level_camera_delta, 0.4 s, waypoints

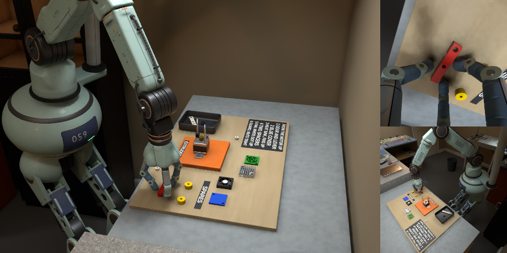R -90 689 884, 1 100 0, 96 -1 -26, 35, tips 0 -26 146, 22 13 147, -22 13 146. Base. Camera 717, -1 49 87, 100 3 0

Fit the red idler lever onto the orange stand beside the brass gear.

R500500500500500500488t500510500i496498500m504498500 B500500500
